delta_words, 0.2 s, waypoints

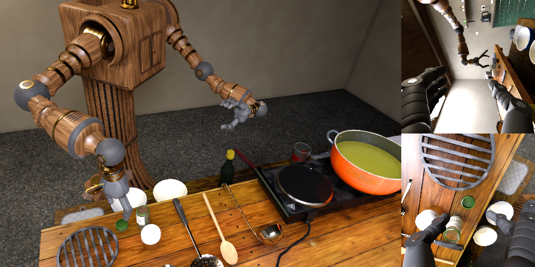R -205 744 587, 0 100 0, -72 0 69, 68, tips 0 -44 145, 23 101 131, 0 42 146, -23 102 130. L 158 650 1028, -77 -16 -62, -2 97 -23, 80, tips 0 49 145, 23 -48 147, 0 -48 147, -23 -48 146. Camera 844, 5 59 81, 100 -8 0

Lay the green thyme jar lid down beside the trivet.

R left 2 up 16 away 1 tipaway 0 open 1t500500500i500502498m500500500r500501498 L left 1 up 1 tipaway 1 open 1t500501500i500500500m500500500r500500501
